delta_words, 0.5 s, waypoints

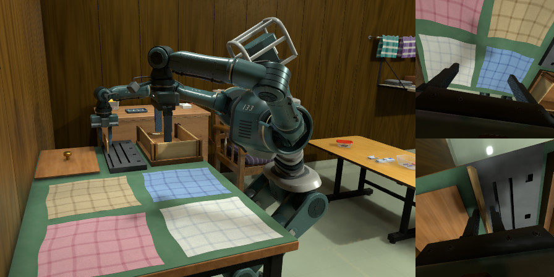R -435 413 1429, 0 100 1, 93 0 37, 24. L -124 242 949, 0 100 0, -34 0 94, 110. Base. Camera 458, 0 26 97, 100 -2 0

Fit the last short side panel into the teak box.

R down 1 close 24 L right 0 B500500500
